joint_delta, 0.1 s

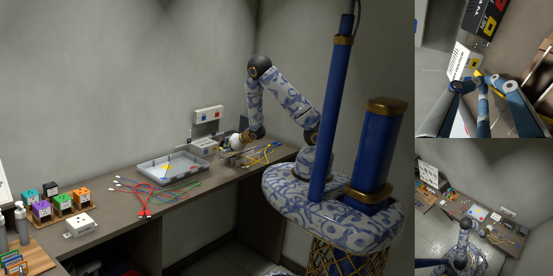R joints -29 44 -29 137 -8 -49 -153, 554 3 853, 78 -2 -62, -62 3 -78, 0, tips 0 -6 147, 7 4 148, -8 3 148. Torso joints 532. Base. Camera -658 1169 1556, 71 -61 -36, -64 -77 5

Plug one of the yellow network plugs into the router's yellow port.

R497512502486512506503501t500506496i489494494m512494493
